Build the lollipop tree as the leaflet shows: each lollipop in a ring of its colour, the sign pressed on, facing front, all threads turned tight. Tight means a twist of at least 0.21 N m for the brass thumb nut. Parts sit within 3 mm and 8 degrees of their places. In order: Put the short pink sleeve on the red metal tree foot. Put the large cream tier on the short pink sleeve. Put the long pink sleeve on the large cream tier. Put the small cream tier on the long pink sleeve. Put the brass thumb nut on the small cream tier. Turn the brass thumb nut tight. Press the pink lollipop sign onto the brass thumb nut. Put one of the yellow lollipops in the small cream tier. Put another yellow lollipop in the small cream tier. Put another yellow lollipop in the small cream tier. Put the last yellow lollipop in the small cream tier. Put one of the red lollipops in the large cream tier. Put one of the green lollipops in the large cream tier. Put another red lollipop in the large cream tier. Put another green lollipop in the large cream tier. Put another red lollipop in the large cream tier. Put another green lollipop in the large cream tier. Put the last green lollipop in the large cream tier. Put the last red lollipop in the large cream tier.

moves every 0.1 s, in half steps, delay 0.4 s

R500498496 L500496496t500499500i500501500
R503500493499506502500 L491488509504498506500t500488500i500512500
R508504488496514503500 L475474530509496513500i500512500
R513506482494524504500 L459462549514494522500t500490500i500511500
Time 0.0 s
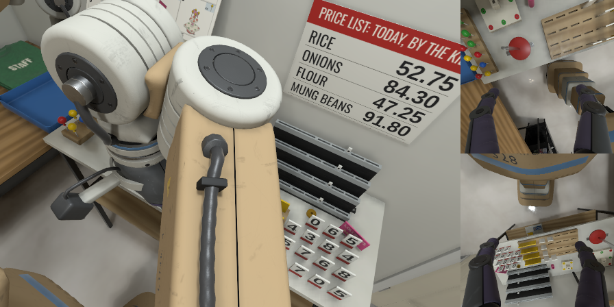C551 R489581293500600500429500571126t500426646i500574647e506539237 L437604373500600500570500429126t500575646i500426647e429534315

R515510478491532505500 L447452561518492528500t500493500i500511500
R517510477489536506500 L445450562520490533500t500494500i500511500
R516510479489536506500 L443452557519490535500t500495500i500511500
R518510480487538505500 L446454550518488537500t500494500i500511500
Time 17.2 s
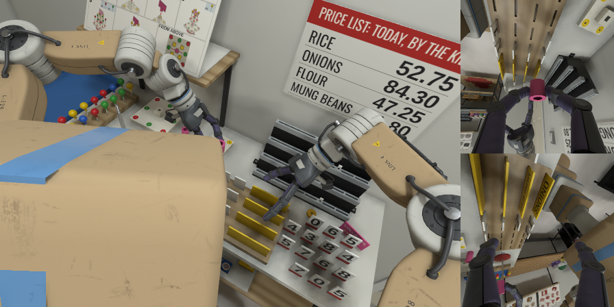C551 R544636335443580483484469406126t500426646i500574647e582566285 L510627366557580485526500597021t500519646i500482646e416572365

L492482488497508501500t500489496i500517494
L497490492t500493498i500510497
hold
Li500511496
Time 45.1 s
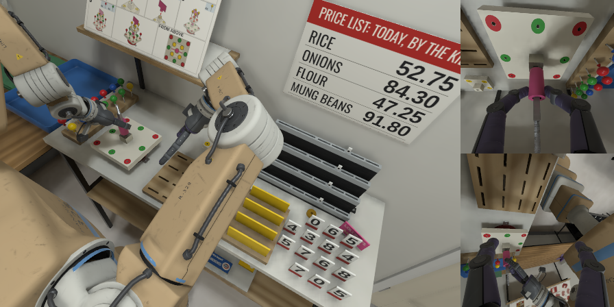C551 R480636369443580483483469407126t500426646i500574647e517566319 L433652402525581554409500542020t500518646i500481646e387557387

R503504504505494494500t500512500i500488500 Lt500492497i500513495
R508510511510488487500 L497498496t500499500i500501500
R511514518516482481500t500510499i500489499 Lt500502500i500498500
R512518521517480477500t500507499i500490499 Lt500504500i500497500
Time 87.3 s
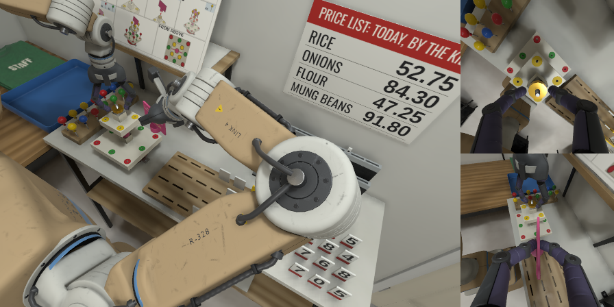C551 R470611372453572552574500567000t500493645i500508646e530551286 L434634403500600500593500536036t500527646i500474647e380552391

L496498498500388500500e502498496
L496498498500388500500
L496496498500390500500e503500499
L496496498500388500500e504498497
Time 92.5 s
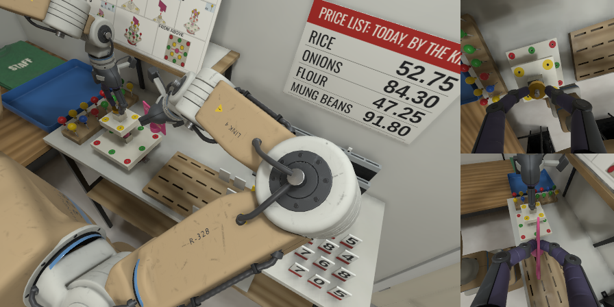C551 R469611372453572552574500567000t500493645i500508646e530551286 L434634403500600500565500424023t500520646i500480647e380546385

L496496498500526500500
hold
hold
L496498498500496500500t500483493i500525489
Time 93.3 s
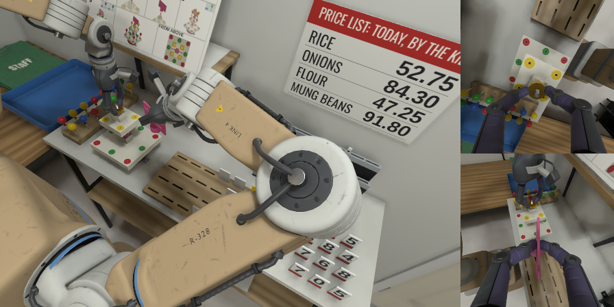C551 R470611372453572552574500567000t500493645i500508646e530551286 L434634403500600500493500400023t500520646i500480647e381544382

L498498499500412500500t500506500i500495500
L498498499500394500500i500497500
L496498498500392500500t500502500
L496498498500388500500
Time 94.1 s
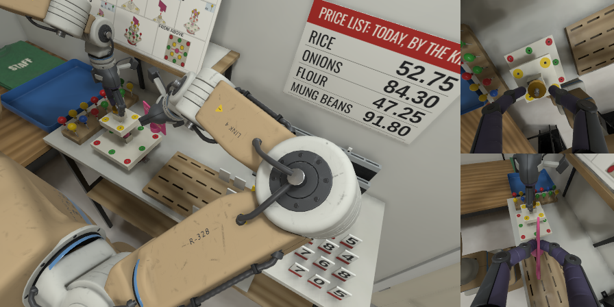C551 R470611372453572552574500567000t500493645i500508646e530551286 L434634403500600500571500429037t500527646i500473647e380547386

L497498496500388500500
L496498498500390500500e505506504
L498498499500390500500
L498498499502390501500e506500496
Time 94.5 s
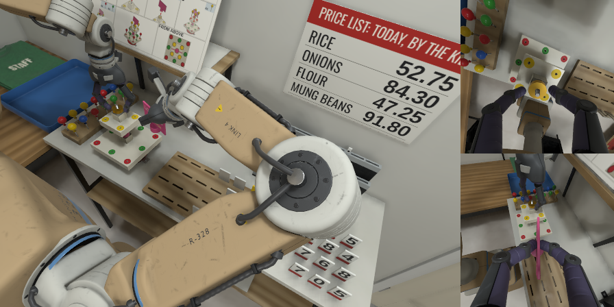C551 R470611372453572552574500567000t500493645i500508646e530551286 L434634403500600500600500500037t500527646i500473647e380551390

L498498499500388500500e504502497
L496498498500390500500e502498496
L497498496500390500500
L497498496500390500500e504502500
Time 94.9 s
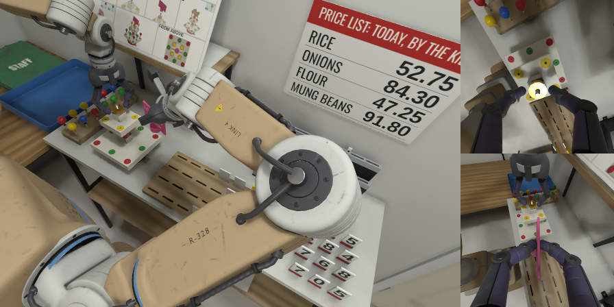C551 R469611372453572552574500567000t500493645i500508646e530550286 L434634402500600500571500571037t500527646i500473647e380553392

L498498499500388500500e504498497
L498498499500388500500
L496496498501388498500e502502501
L496498498500388500500e503502499
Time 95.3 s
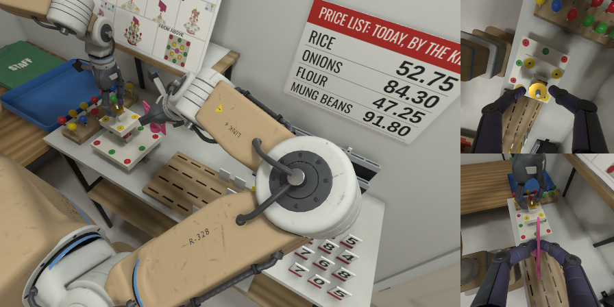C551 R469611372453572552574500567000t500493645i500508646e530551286 L434634402500600500501500600037t500527646i500473647e380553392

L496498498500390500500e504498495
L499498497500388500500
L496498498500392500500e504502500
L496498498500390500500e503500499
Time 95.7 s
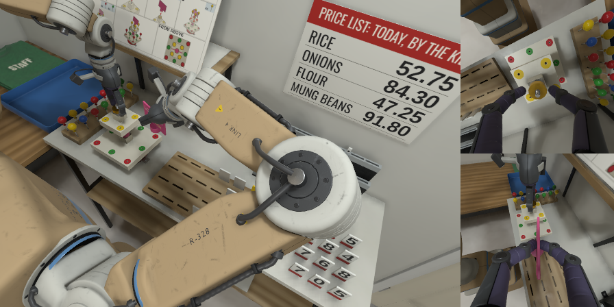C551 R470611372453572552574500567000t500493645i500508646e530551286 L434634403500600500430500572037t500527646i500473647e380553392

L496498498500388500500e504498497
L499498497501390498500
L498498499500396500500e504508506
L496498498500432500500
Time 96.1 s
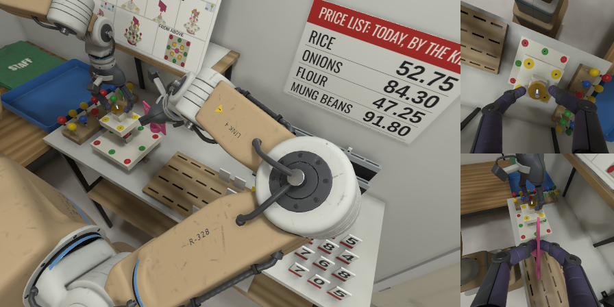C551 R470611372453572552574500567000t500493645i500508646e530551286 L434634403500600500400500501037t500527646i500473647e380553392

hold
hold
L498496499500500500500
hold
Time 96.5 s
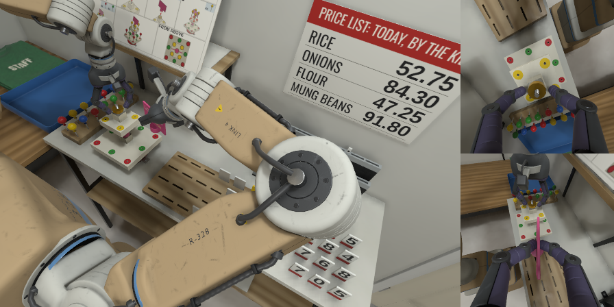C551 R470611372453572552574500567000t500493645i500508646e530551286 L434634403500600500425500433037t500527646i500473647e380553392

hold
L497498496500502500500t500495500i500506500
L497498496500504500500
L496498498500508500500t500495500i500506500
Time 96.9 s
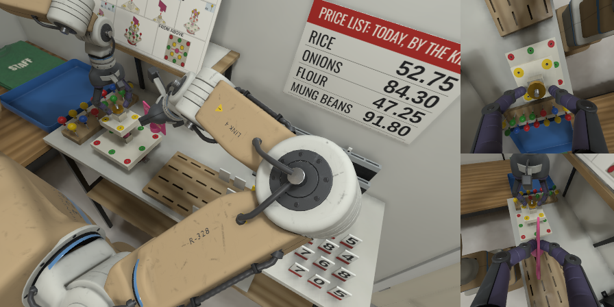C551 R469611372453572552574500567000t500493645i500508646e530550286 L434634403500600500429500430037t500527646i500473647e380553392

L496498498501510498500t500495500
L496498498501518498500t500495500i500501499
L496498498500530500500t500496498i500508497
L498498499500560500500t500488495i500521492
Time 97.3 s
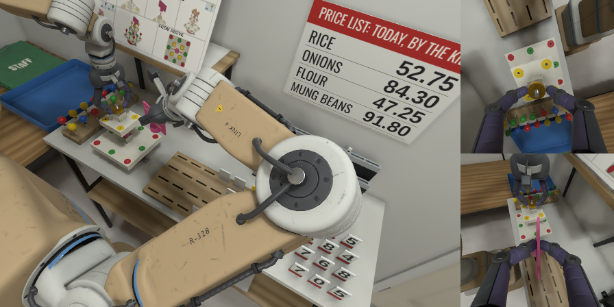C551 R470611372453572552574500567000t500493645i500508646e530550286 L434634402500600500427500431029t500523646i500477647e381553392

L498498499500588500500t500481492i500532486e505486485
L497498496500604500500t500479491i500533485
L497498496500610500500
L497498496500608500500
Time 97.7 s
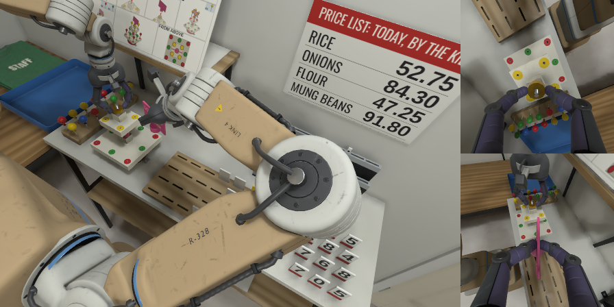C551 R469611372453572552574500567000t500493645i500508646e530550286 L434634403500600500416500445026t500520646i500478647e380553392

L497498496500610500500t500479491e507484481
L497496496500608500500
L497496496500608500500
L497498496500608500500e505496494
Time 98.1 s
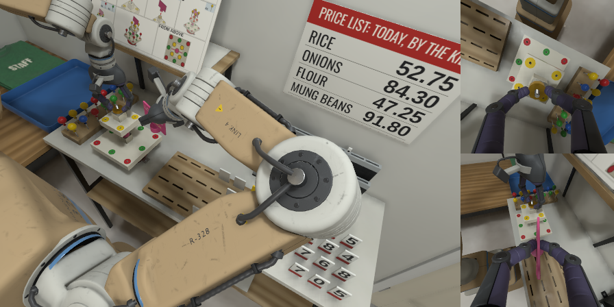C551 R470611372453572552574500567000t500493645i500508646e530551286 L434634403500600500401500515023t500520646i500480646e380550389

L497498496500610500500e504504502
L497498496500608500500
L497498496500608500500e504504500
L497496496500608500500e503504504
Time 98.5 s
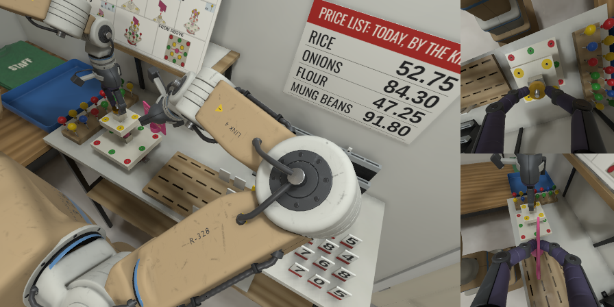C551 R470611372453572552574500567000t500493645i500508646e530551286 L434634403500600500439500579023t500520646i500480646e381546386

L497498496500608500500
L497498496500606500500e504504502
L497496496500610500500
L497498496500608500500e505504503
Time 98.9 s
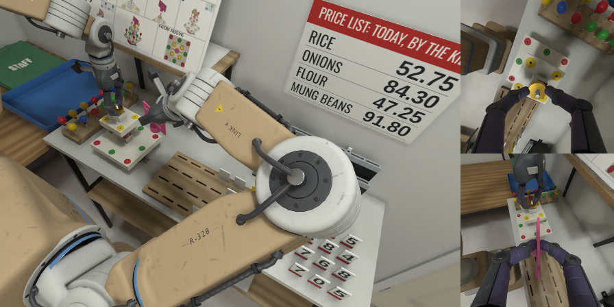C551 R470611372453572552574500567000t500493645i500508646e530551286 L434634403500600500512500599023t500520646i500481646e381546385

L497498496500610500500e505504504
L497498496500610500500
L497498496500610500500e504504500
L497498496500610500500e504508506
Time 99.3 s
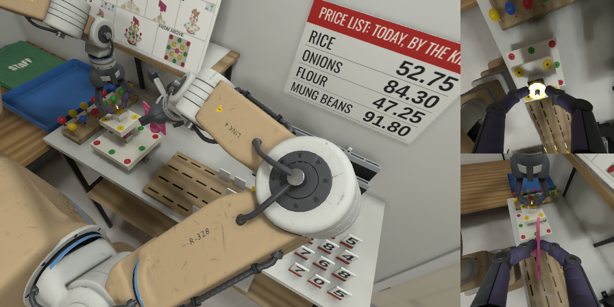C551 R470611372453572552574500567000t500493645i500508646e530551286 L434634403500600500577500564023t500520646i500481646e380546385

L497498496499608502500
L497498496500606500500e505504503
L497498496500610500500
L497498496498610499500e503506504
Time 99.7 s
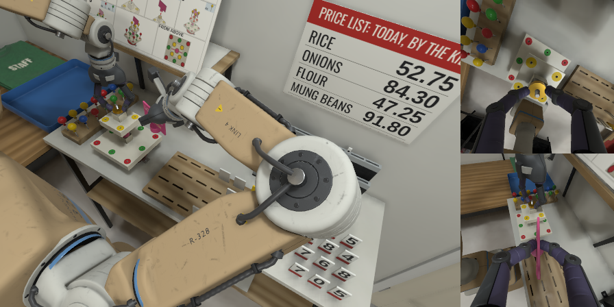C551 R470611372453572552574500567000t500493645i500508646e530551286 L434635403500600500600500491023t500520646i500480646e381546385

L497496496500610500500
L497498496500610500500
L495498496500602500500
L495496496500566500500
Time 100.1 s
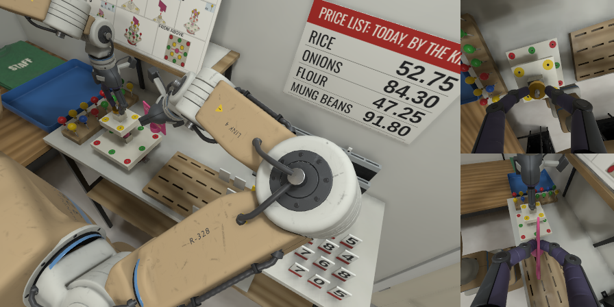C551 R469611372453572552574500567000t500493645i500508646e530551286 L434635403500600500566500425023t500520646i500480646e381546385

hold
L496498498
hold
Lt500484494i500525490
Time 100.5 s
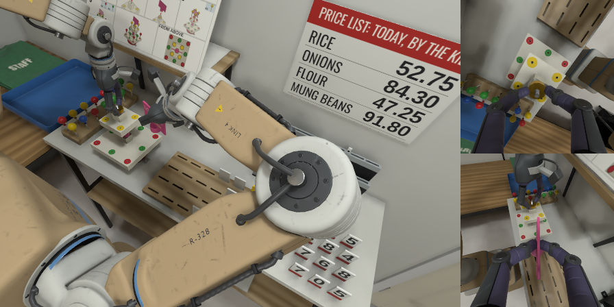C551 R470611372453572552574500567000t500493645i500508646e530551286 L434635403500600500499500400023t500520646i500480647e381544383

Lt500494498i500509497
L496498498500494500500t500501500i500499500
L496498498500490500500t500503500i500497500
L496498498500480500500t500505500i500496500
L496498498500448500500t500506500i500495499
L498498499500412500500t500504500i500497499
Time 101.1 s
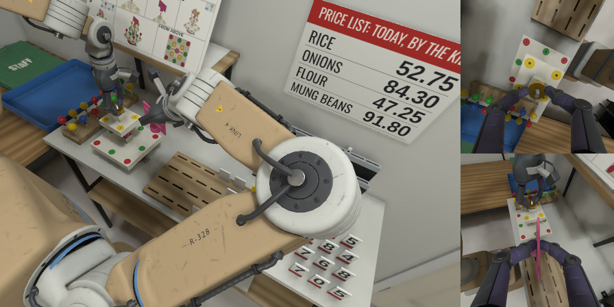C551 R470611372453572552574500567000t500493645i500508646e530551286 L434635403500600500493500400024t500520646i500479647e381544382

L498498499500394500500
L498498499500390500500
L496498498500388500500
L496498498500388500500
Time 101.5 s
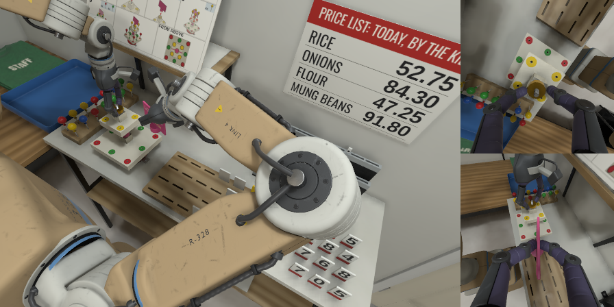C551 R470611372453572552574500567000t500493645i500508646e530551286 L434635402500600500511500401034t500525646i500475647e381545383

L497496496500390500500
L498498499502390501500
L498498499502392501500
L498498499500390500500
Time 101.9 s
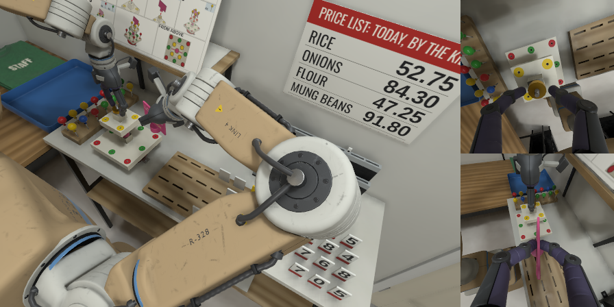C551 R470611372453572552574500567000t500493645i500508646e530551286 L434635403500600500577500437037t500527646i500473646e380548387

L497498496500390500500e504508506
L496498498500390500500
L497498496502390501500e504500497
L496498498500388500500e504500497
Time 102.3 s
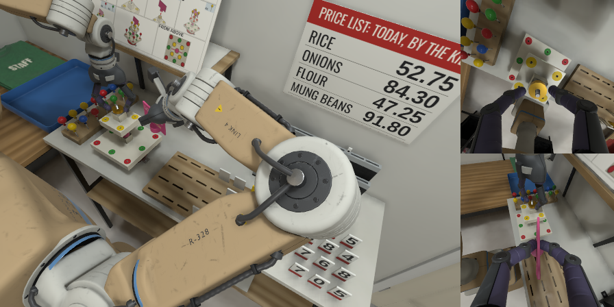C551 R470611372453572552574500567000t500493645i500508646e530551286 L434634403500600500600500509037t500527646i500473646e380552391

L498498499500390500500e504498497
L498498499501388498500
L498498499500388500500e504502500
L496498498500392500500e504498495
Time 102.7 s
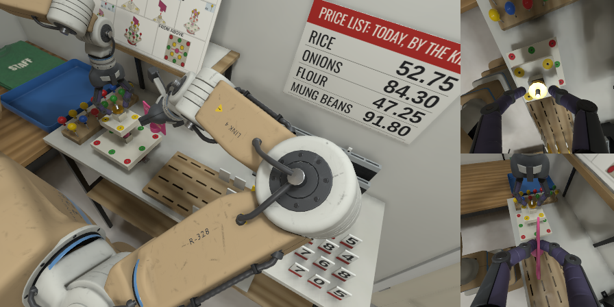C551 R469611372453572552574500567000t500493645i500508646e530551286 L434635403500600500564500577037t500527646i500473646e380553392

L497496496500392500500e504498495
L497498496500390500500e504502500
L496498498500388500500
L498498499500388500500e504502500
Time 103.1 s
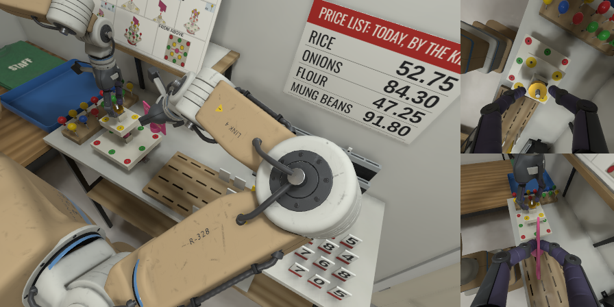C551 R470611372453572552574500567000t500493645i500508646e530551286 L434635403500600500491500600037t500527646i500473646e380553392

L498498499500388500500
L496498498500392500500e504498497
L496498498500390500500e501500498
L496496498500390500500e502498496
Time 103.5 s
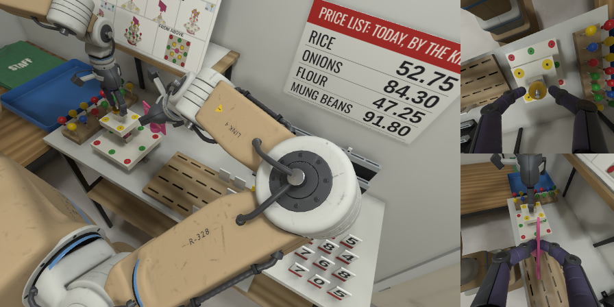C551 R470611372453572552574500567000t500493645i500508646e530551286 L434635402500600500424500565037t500527646i500473646e380553392

L497498496501390498500
L498498499503398499500e504508506
L498498499500434500500
L498498499500472500500
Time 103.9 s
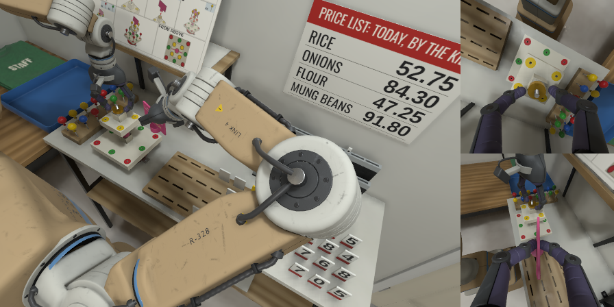C551 R470611372453572552574500567000t500493645i500508646e530551286 L434635403500600500400500492037t500527646i500473646e380553392

L497498496
hold
Lt500495500i500504500
L496498498500502500500
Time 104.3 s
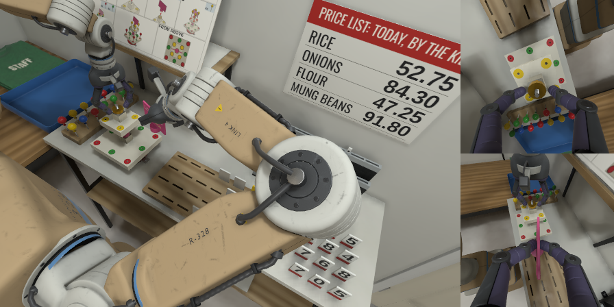C551 R470611372453572552574500567000t500493645i500508646e530550286 L434635403500600500426500432037t500527646i500473646e380554392

L496498498500504500500
L498498499500508500500t500496500i500504500
L498496499500510500500t500496500i500504500
L496496498500518500500t500501500i500501500
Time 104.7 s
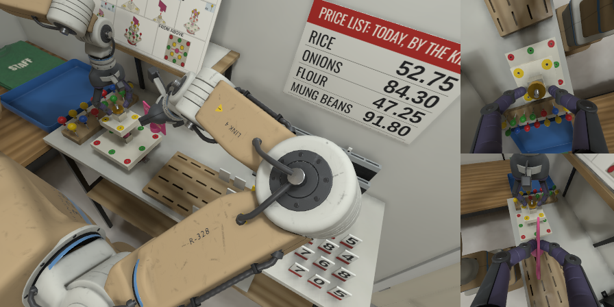C551 R469611372453572552574500567000t500493645i500508646e530551286 L434635402500600500428500430035t500526646i500474646e380554393

L496498498500530500500t500493497i500510497
L499498497500560500500t500484494i500522492e503490488
L499498497500588500500t500478491i500531486
L497498496500604500500
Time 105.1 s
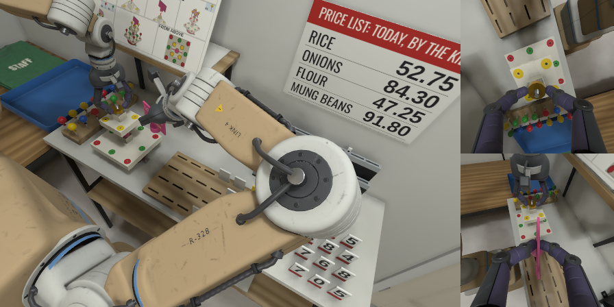C551 R470611372453572552574500567000t500493645i500508646e530551286 L434635403500600500425500434027t500521646i500477646e380554392

L497498496500608500500t500478491i500530486
L499498497500608500500t500479491e504482482
L497498496500608500500
L497498496500608500500
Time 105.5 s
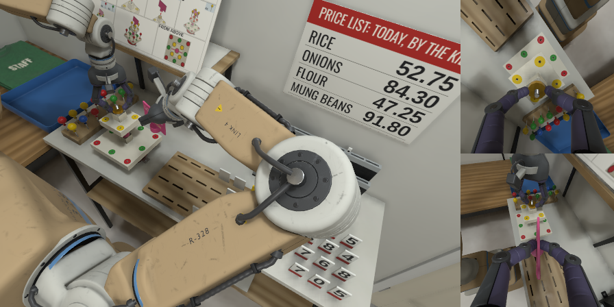C551 R469611372453572552574500567000t500493645i500508646e530551286 L434635403500600500405500468024t500520645i500479646e380552391

L497498496500608500500
L498498495500608500500
L498498495499610502500e507502499
L498498495499610502500
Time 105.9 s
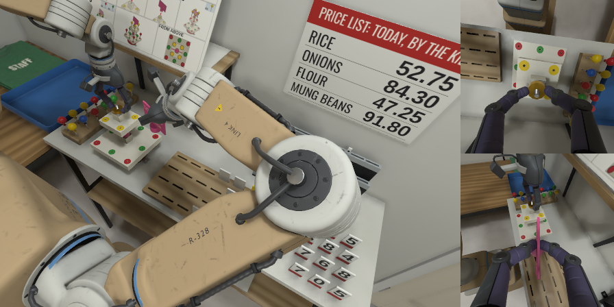C551 R469611372453572552574500567000t500493645i500508646e530551286 L434635403500600500410500543023t500519645i500479646e380548387

L497498496500608500500e503506504
L495498496500608500500e503506504
L495498496500608500500
L495498496499610502500e505504503
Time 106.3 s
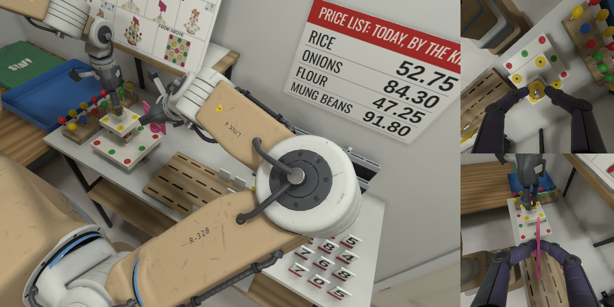C551 R469611372453572552574500567000t500493645i500508646e530550286 L434635403500600500466500594023t500520646i500480646e381546385

L495498496500610500500
L495498496500608500500e503504504
L495498496500606500500e504506502
L495498496499608502500
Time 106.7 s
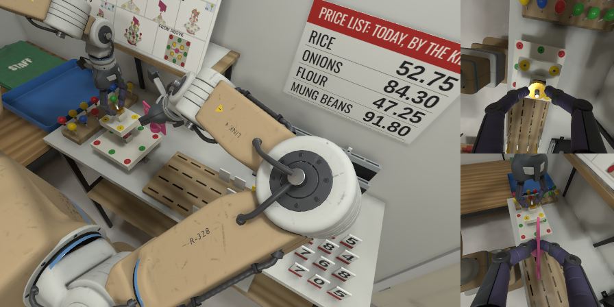C551 R470611372453572552574500567000t500493645i500508646e530551286 L434635403500600500540500592023t500520646i500480646e380546385

L495498497499610502500e505504503
L495498497500608500500
L495498497498610499500e502506505
L495498497500608500500e505506503
